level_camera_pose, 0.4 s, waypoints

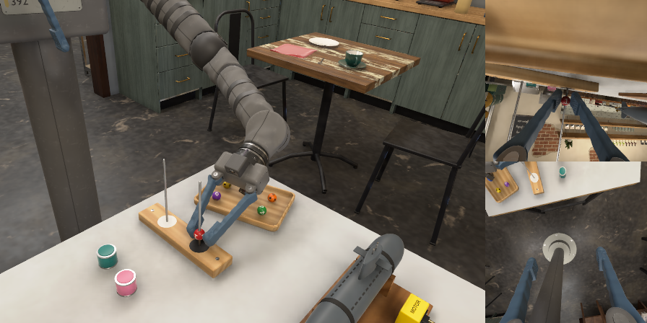R -375 210 667, 0 100 0, -69 0 -73, 124. L -40 462 497, -47 43 -77, 85 -1 -52, 18. Camera 506, 4 53 85, 100 -7 0
R406553417500600500431500427124 L490615374453543423585499448018

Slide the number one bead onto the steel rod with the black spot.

L490617374453543423585499448030
